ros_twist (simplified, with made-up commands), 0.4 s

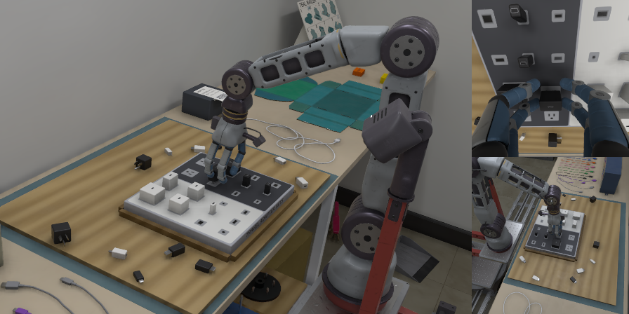R 702 42 87, 9 -2 -100, 1 100 -1, 31, tips 18 -24 146, 18 23 147, -18 25 147, -18 -24 147. Base. Camera 108 1214 789, 39 -81 -45, -87 -48 11

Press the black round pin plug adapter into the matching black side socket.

twist: {linear: {x: -0.003, y: -0.001, z: -0.035}, angular: {x: 0.00, y: 0.00, z: 0.00}}
gripper: {position: 0.002}
thumb: {thumb_x: 0.000, thumb_y: 0.037, thumb_z: -0.011}
index: {index_x: 0.000, index_y: -0.052, index_z: -0.018}
middle: {middle_x: 0.000, middle_y: -0.019, middle_z: -0.010}
ring: {ring_x: 0.000, ring_y: 0.022, ring_z: -0.010}
cmd_vel: {linear: {x: 0.000, y: 0.000}, angular: {z: 0.000}}
